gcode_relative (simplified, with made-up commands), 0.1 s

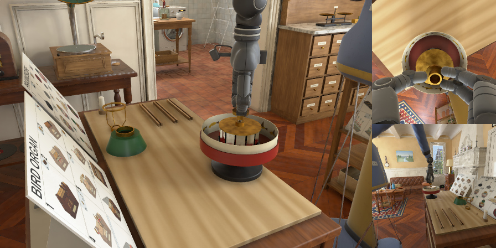R 689 73 190, 0 -1 -100, -47 -88 1, 27, tips 0 -26 159, 15 24 160, -15 24 160. Camera 1069 731 493, -30 -86 -42, -94 33 0

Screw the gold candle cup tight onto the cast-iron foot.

G91 G1 X0.0 Y0.0 Z0.0 A0.2 B-0.1 C10.8 S26.8
